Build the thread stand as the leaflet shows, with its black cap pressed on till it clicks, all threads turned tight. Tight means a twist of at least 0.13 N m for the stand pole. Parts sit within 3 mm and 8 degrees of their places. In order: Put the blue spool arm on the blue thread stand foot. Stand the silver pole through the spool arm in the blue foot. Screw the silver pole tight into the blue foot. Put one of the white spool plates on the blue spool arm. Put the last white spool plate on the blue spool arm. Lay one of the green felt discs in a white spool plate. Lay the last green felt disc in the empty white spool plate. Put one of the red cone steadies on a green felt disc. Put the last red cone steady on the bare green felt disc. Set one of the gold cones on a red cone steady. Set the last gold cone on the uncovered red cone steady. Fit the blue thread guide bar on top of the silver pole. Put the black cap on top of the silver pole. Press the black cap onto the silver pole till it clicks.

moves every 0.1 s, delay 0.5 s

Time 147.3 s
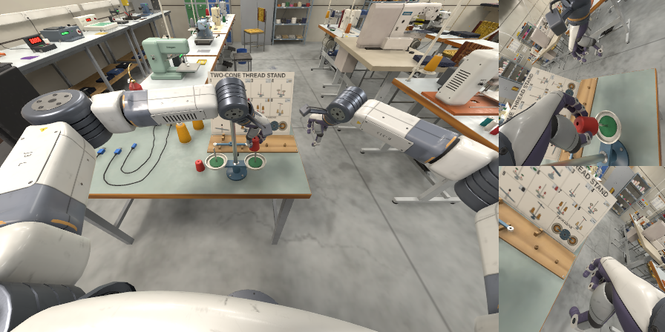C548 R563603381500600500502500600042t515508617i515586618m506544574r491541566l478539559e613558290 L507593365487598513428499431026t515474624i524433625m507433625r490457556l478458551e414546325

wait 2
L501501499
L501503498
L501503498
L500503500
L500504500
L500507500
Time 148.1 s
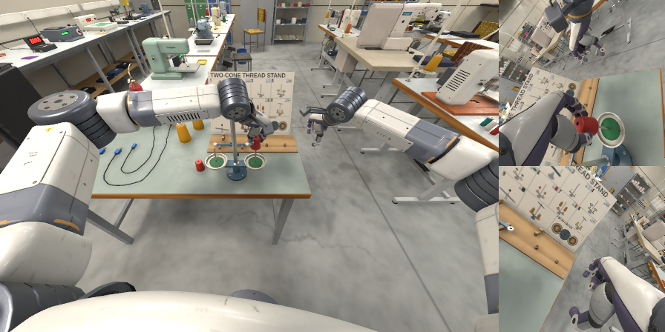C548 R563603381500600500501500600042t515508617i515586618m506544574r491541566l478539559e613558290 L507593367487598513428500431026t515474624i524433625m507433625r490457556l478458551e414546325

L500515500
L500523500
L500529500e500511500
L500530501
L500526501
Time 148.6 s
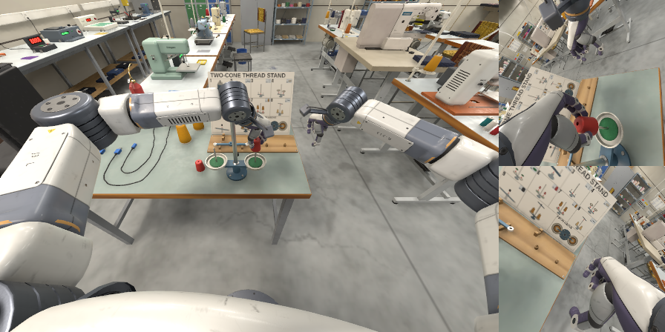C548 R563603381500600500501500600042t515508617i515586618m506544574r491541566l478539559e613558290 L507596366487598513428500431026t515474624i524433625m507433625r490457556l478458551e414548325

L500520500t501490498i499506499m499505498
L501513500t500497499i500502499m500502499
L500507500t500501500i500499500m500499500
L500503500t500503500i500497500m501497500
Lt500504500i500495500m500495500
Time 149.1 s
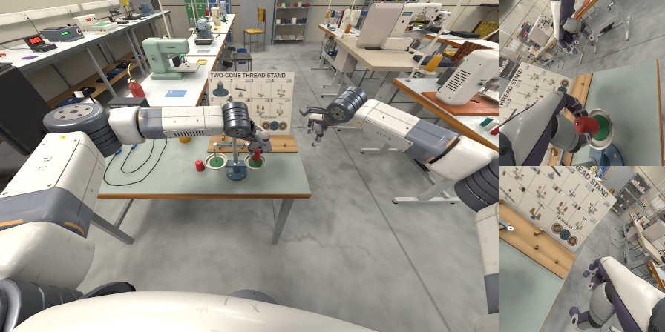C548 R563602381500600500502500600042t515508617i515586618m506544574r491541566l478539559e613558290 L507608366487598513428500431026t515475624i524433625m507433625r490457556l478458551e415552325

Lt500508500i500490500m500490500r500500503l501502502
Lt500506500i500493500m500493500r500501504l500501502
Lt500503500r500502507l501502506
L500499500r500501504l500501504
L500493500r500500504
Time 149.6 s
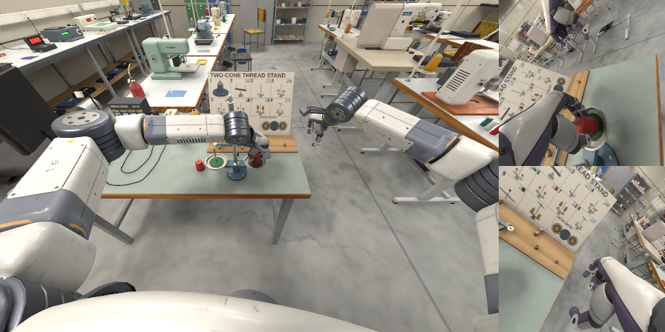C548 R563602381500600500501500600042t515508617i515586618m506544574r491541566l478539559e613558290 L508613366487598513428500431033t515478624i524430625m507430625r490457556l478458551e415556325

L500486500r500500502l500500502
L500475499r500500502
Re500499500 L499465497500499500500r500500502l501500502e498480499
L495462486499496499500e493478497
L490465473499493498500r500501501
